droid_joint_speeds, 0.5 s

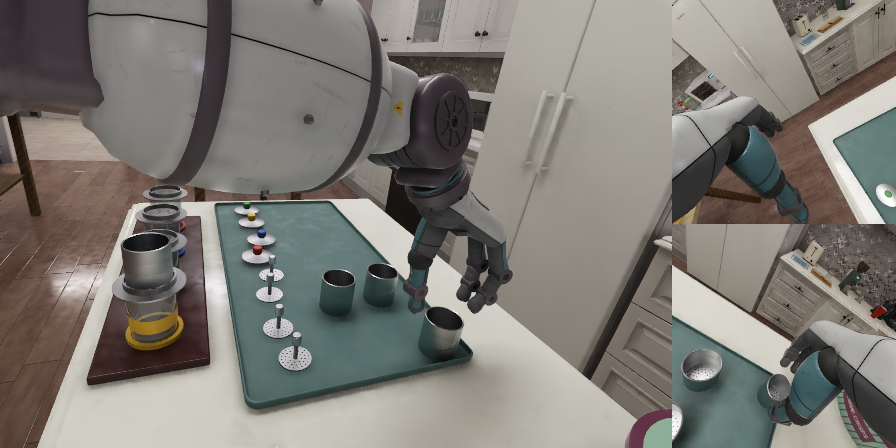R joints 125 55 -107 70 84 -47 23, 926 -488 91, -1 0 -100, 100 -4 -1, 62, tips 21 17 153, 30 99 155, 5 99 155. L joints 106 31 -38 94 49 -109 37, 820 189 383, 0 0 -100, -100 0 0, 119, tips 22 14 152, 30 -130 154, 6 -130 154. Torso joints 430. Camera 607 -798 353, 39 83 -39, 92 -38 11

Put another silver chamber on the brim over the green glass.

[-0.02, -0.02, 0.01, -0.05, 0.02, 0.01, -0.02, 0.48, 0.000, 0.000, 0.000, 0.000, 0.000, 0.000, 0.000, 0.000, 0.000, 0.00, 0.00, 0.00, -0.01, 0.00, 0.00, 0.00, 0.00, 0.000, 0.000, 0.000, 0.000, 0.000, 0.000, 0.000, 0.000, 0.000, 0.000]
